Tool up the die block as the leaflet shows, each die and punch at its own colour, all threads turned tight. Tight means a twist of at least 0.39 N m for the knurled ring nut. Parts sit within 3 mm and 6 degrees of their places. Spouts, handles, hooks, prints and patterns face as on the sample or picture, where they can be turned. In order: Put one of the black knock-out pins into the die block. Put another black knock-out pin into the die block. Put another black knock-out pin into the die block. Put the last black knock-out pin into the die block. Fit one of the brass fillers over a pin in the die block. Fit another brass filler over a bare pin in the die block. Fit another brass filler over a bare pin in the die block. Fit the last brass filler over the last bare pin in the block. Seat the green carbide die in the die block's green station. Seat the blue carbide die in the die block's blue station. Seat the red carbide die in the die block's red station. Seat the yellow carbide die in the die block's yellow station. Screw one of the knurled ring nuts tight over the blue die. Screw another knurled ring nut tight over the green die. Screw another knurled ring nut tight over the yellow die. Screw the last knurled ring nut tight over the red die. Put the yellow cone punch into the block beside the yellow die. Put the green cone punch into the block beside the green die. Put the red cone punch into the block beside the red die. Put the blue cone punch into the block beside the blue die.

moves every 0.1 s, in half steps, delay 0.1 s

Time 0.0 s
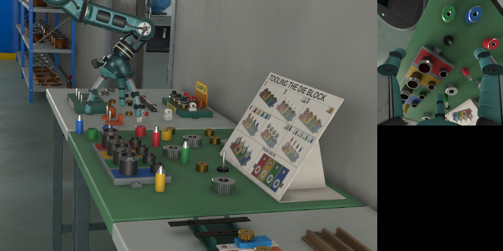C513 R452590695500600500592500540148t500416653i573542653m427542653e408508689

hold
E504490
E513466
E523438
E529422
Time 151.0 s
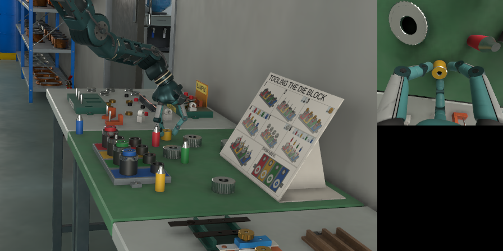C513 R489613727500600500400500501035t500475652i522513652m477513652e433533679

Rt500498500i496498500m503498500
Ri501500500m503498500
Rt500501500i499499499m501500500
Rt500507498i492495496m507496497
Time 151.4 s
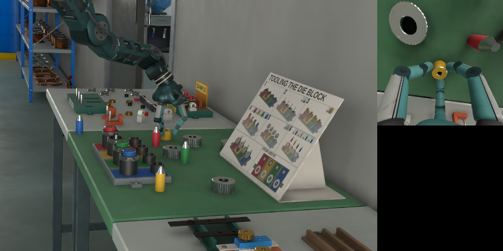C513 R489613728500600500400500501032t500474652i520512653m480512652e433533679

Rt500513495i484491492m514492493
Rt500515494i481489490m518490491
Rt500513494m517490491
Rt500508497i487493494m511494495
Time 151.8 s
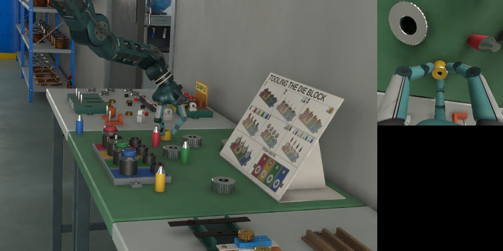C513 R489614727500600500400500501027t500477652i518510652m481511651e433533679

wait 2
R501478498
R500454494500502500500
R491436476503508499500
R478426455503514499500t500509496i486492493m512493494
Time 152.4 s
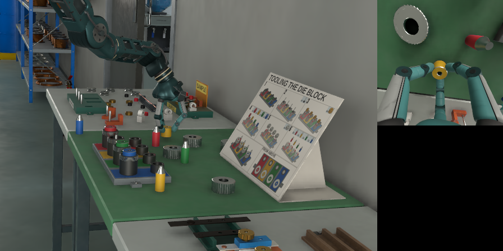C513 R489609727500600500400500502027t500477652i518511652m481511652e432535677

R470426436500518500500t500511495i484491492m514492493
R466432428500520500500t500512495i483490491m516491492
R461450418500520500500t500513494i482490490m517490491
R459464411500518500500
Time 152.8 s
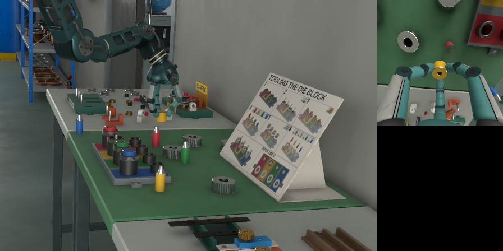C513 R483595715501600501401501514027t500477652i518510652m481511652e424544666

R456476406499518502500
R455484404499520502500
R455490404497520501500
R452492405498520499500
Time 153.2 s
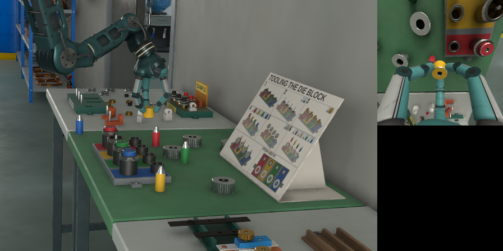C513 R474589696501600502404500527027t500477651i518510652m481511652e415550652

R451494409498520499500
R449496408497520501500
R449500408497520501500
R450504413499520502500
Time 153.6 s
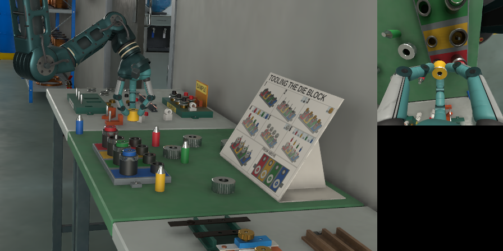C513 R464588677501600501409501541027t500477651i518510652m481511652e404553639

R464510436499514502500
R478512464497508501500
R490516484497504501500
R497518495
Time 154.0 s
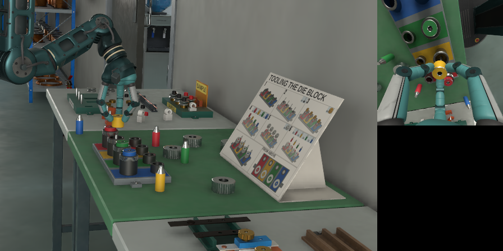C513 R456590663500600500413500550027t500477651i518510652m481511652e394553630

R500512500
R500504500
hold
hold
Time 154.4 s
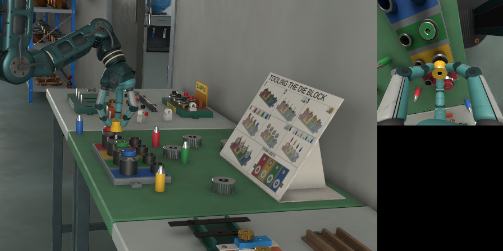C513 R455593662500600500414500551027t500477651i518510652m481511652e393553629

hold
R499502502
R499508502
R500510500
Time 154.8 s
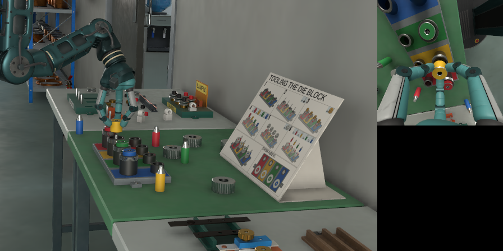C513 R455593662500600500414500551027t500477651i518510652m481511652e393553629

R500510500
R500510500i481491490m517491491
R500512500
R500510500i481491490m517491491
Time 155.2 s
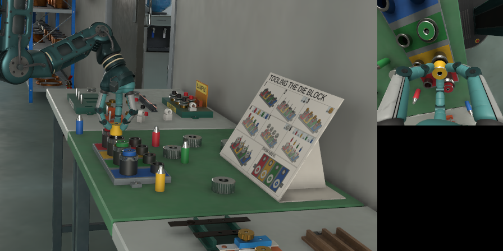C513 R455595662500600500414500551027t500477651i518510652m481511652e393553628

R500510500i481491490m517491491
R498510499i481491490m517491491
R498510499i481491490m517491491
R500510500i481491490m517491491
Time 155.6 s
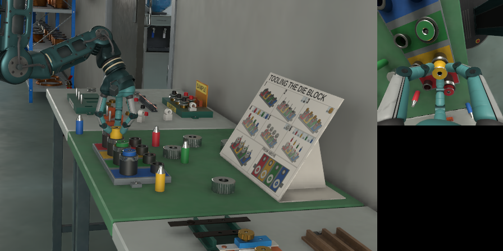C513 R455598662500600500414500551027t500477651i518510652m481511652e392553628

R500510500i481491490m517491491
R500512500i481491490m517491491
R500508500i481491490m517491491
Ri481491490m517491491
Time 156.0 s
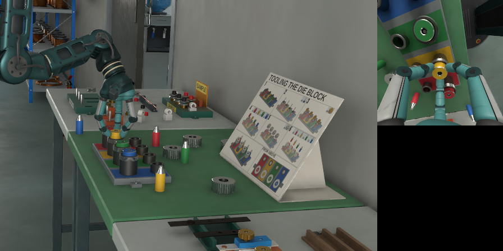C513 R455600662500600500414500551027t500477651i518510652m481511652e392553628

Ri481491490m517491491
Ri481491490m517491491
Rt500512495i482491491m516492492
R500500500t500506498i491496496m508496497
Rt500499500i500500501m500500501
Ri501500500m499500500
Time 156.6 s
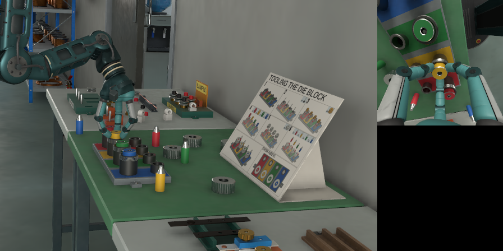C513 R455601662500600500414500551027t500477652i518510652m481511651e392553628

Rt500499500i501501500m499501500
Rt500499499i501501499m498501499
Rt500497499i502501499m497502500
Rt500491500i509505500m490506500
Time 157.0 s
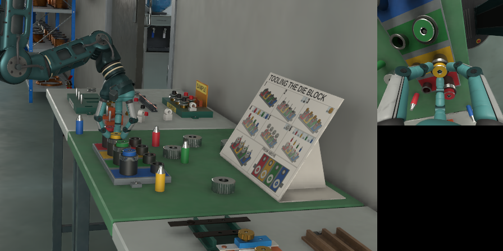C513 R455601662500600500414500551031t500475652i520512652m480512651e392553628

Rt500485501i514508501m486508501
Rt500486501i514508501m486508501
hold
Rt500496500i505503500
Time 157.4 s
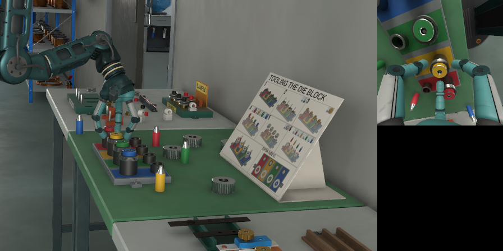C513 R455601662500600500414500551060t500461652i532519653m467519652e392553628

hold
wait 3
R500498500
R500486500
R502470501
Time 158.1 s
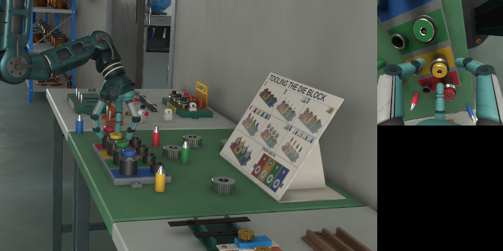C513 R455601662500600500414500551070t500457652i537522653m463522653e392553628

R510464503
R518468508
R540478519
R565488533
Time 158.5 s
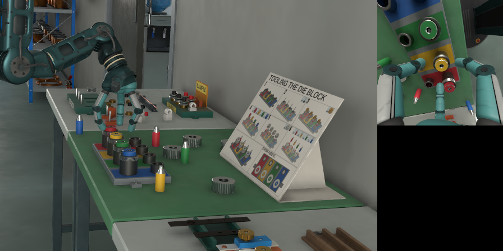C513 R457594663500600500414500551070t500457652i537522653m463522653e394553630

R583496541
R591502543
R591506543
R589510543
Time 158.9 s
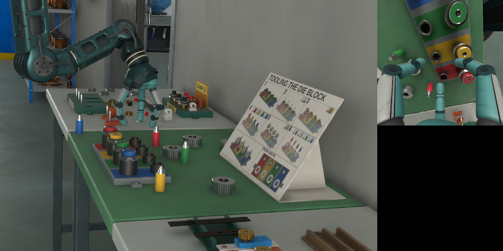C513 R473593671499600500414499551070t500457652i537522653m463522653e408553641

R583522541
R575538536
R555546524
R534544511
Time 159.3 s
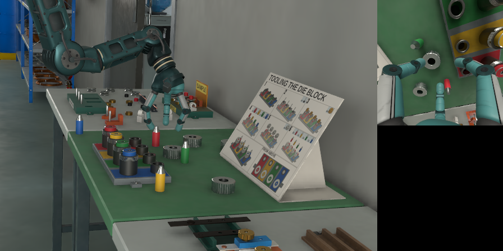C513 R491598679499600499414499551070t500457652i537522653m463522653e422549651

R515530500
hold
R499502497
hold
